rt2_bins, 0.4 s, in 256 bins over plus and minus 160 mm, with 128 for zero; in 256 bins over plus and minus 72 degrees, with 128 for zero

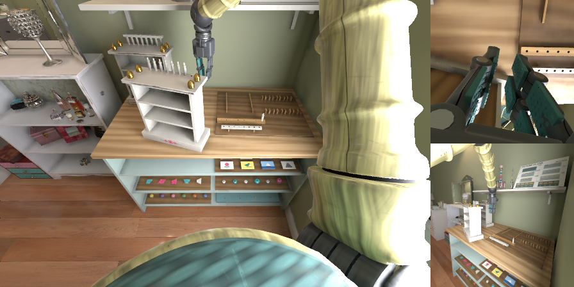R 857 -316 251, -1 0 -100, -67 -74 0, 20. Base. Camera 124 -33 615, 62 -29 -73, -42 -91 0

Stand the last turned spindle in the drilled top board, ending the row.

0 105 86 69 120 124 136 209 128 128 128
